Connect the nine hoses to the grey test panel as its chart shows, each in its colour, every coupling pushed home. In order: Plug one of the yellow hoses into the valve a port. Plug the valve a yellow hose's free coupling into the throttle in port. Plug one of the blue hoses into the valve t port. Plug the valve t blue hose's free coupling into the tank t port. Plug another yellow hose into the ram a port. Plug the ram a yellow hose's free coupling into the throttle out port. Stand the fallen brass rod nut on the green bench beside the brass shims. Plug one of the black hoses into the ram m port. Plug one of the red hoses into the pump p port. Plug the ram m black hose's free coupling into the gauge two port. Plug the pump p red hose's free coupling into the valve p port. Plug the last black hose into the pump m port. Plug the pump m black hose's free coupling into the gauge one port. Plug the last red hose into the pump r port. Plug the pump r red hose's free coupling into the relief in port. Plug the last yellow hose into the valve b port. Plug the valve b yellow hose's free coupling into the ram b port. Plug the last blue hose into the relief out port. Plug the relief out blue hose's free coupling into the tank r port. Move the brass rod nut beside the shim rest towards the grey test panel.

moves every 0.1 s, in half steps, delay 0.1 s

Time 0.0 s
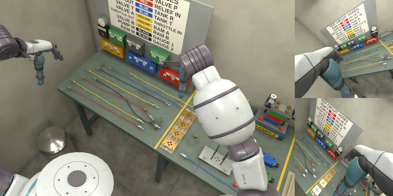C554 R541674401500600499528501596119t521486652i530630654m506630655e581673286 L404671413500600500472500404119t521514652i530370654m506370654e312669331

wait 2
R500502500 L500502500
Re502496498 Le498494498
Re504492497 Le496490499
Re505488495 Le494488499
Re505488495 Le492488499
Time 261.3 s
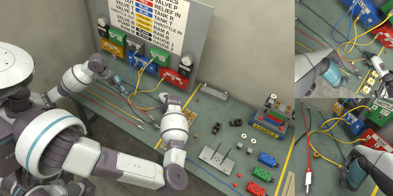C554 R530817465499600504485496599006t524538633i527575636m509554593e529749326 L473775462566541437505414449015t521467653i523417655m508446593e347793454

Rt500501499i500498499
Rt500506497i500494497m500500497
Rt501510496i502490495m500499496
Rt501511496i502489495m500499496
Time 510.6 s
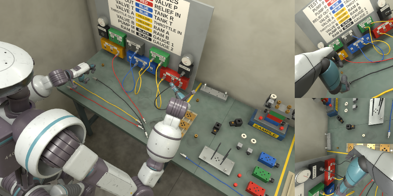C554 R546752443481529594553584485084t521486652i522629653m508554596e494786322 L413780501523591535449542425018t524469633i525415635m508446593e281784440

Lt500501501i500499502
Lt500506509i498491511
Lt500521518i496475518
Lt501533518i497467515
Lt498536509i499472506
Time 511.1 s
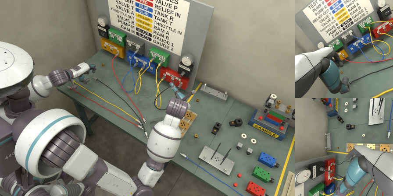C554 R546752443481529594553584485085t521486652i522629653m508554593e494786322 L413780501523591535449542425032t524477643i523403648m508446593e281784440

Lt497524501i500481499
Lt497512498i500491498
hold
hold
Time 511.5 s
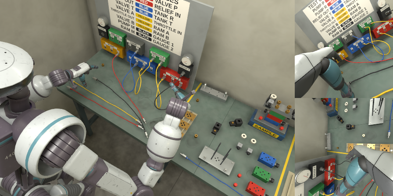C554 R546752443481529594553584485085t521486652i522629653m508554593e494786322 L413780501523591535449542425084t522513652i521371653m508446593e281784440

hold
hold
R494502501497496494500t500507501i500490502 L506498497495496497500t500497501i500509502
R488504502492494487500t500511501i500487502 L511498492489490492500t500494501i500513502
R482504501488490478500t500512501i500486501 L518496489482486487500t500491501i500514501
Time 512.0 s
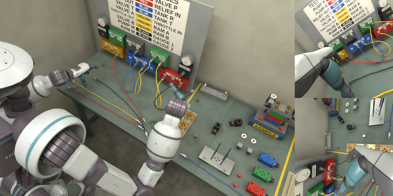C554 R545753443481531593555582484078t521490653i522623654m508554593e494786322 L414780500524591533452541423082t522513652i521376654m508446593e282785440

R476504502483486472500t500511500i500489500 L522494488475482486500t500490500i500511500
R474504502481484471500t500511500i500489500 L526494486473480484500t500490500i500510500
R474506502483484470500t500511500i500494500 L526494486471480484500t500490500i500510500
R472506502483484470500t500506500i500494498 L524496486471480486500t500489500i500511500
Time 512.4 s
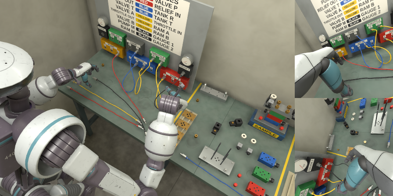C554 R540754443479546586572567482055t521505653i522608654m508554593e499782317 L419779497532593520467531411061t522500653i521392655m508446593e294793435

R472506502483486470500t500505500 L524494488471482486500t500489500i500511500
R472506502483486470500t500503499i500498500e527472479 L524496486469482487500t500489500i500511500
R472506502481484471500t500509500i500491499m500500499 L524496488468482489500t500489500i501511500
R472506502481484471500t500501500i500499500m501500500 L524494488468484491500t500489500i501511500e570518495
